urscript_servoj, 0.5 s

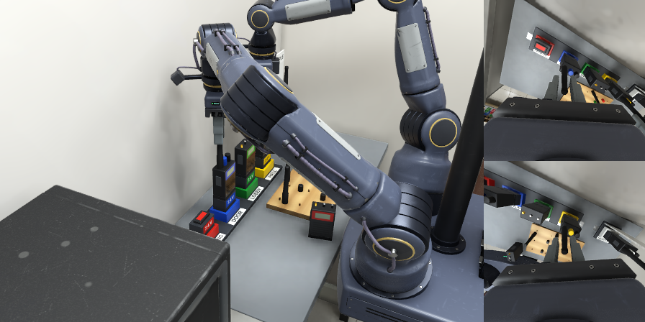R joints -34 28 -25 83 -8 75 165, 490 -151 248, 0 0 -100, 47 -88 0, 22. L joints 7 42 54 79 -47 91 -107, 490 77 247, 0 0 -100, 40 -91 0, 22. Torso joints 540. Base. Camera 17 915 763, 38 -77 -52, -89 -45 1
servoj([-0.5924, 0.4932, -0.4441, 1.4427, -0.1463, 1.3156, 2.8870]) # right
rq_move(205) # right
servoj([0.1222, 0.7322, 0.9357, 1.3785, -0.8218, 1.5843, -1.8666]) # left
rq_move(205) # left
set_torso([0.540])
set_base([0.000, 0.000, 0.0000])

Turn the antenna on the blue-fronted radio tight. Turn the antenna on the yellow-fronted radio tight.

servoj([-0.4925, 0.4745, -0.2921, 1.4414, -0.2193, 1.3282, 2.2642]) # right
servoj([0.0563, 0.6767, 0.8001, 1.3816, -0.7413, 1.5298, -1.2409]) # left
